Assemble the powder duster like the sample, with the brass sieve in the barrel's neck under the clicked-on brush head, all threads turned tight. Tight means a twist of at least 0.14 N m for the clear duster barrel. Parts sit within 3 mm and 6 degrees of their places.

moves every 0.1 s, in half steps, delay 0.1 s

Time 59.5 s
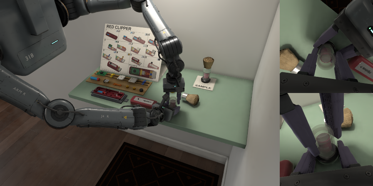C537 R530675448554541574581500441052e425616378 L529668446499600499400499501040e496558500

hold
hold
hold
hold
hold
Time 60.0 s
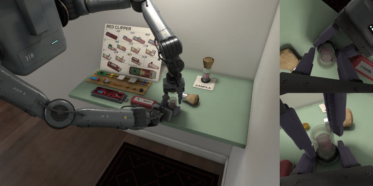C537 R530676447553541574581500441068e425616378 L529668446500600500400500502056e496558500

hold
R497494497 L500490500
R491486488 L500478500
R482476473 L501464504499492498500
R473466461499502503500 L500452511501482496500
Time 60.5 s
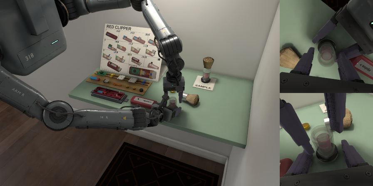C537 R529674446553541574581500442070e424616375 L529665446500600500400500502056e496557501

R479470452493510511500 L503452526500462489500
R488480449488520519500 L505464543500440483500
R497492450484530527500 L506478553497426480500
R502502446480538533500 L506488557494420477500
R507504442478542533500 L505498560489416474500
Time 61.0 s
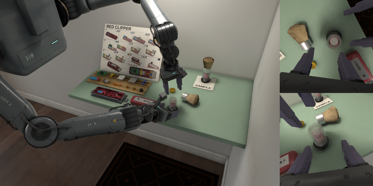C537 R524668433557554562571505430070e417618361 L530655455512599501409512459056e495552514

R509504442477544530500 L505508560484416474500
R510506445478542527500e519488517 L504516563482418475500
R509506448480540522500 L501520561478420474500
R505504462485530516500 L501524561475424473500
R503502480491518510500 L500530559474428475500
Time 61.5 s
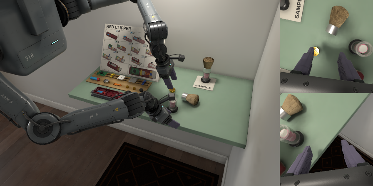C537 R527669417556579524536503407070e421614362 L531657472534594505470516406056e492557531

R502502493 L499526545478444480500e486520537
Re501500502 L498516530484464486500e491510522
R501502497 L499508515491482493500
L498504507
hold
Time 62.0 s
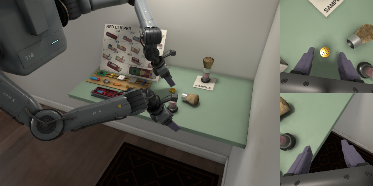C537 R527670414555582517528501404070e423613364 L530662483547588508517500401056e488562541

L502500499500500500500
L499502498
L502508499
L506516498502500499500
L508530499
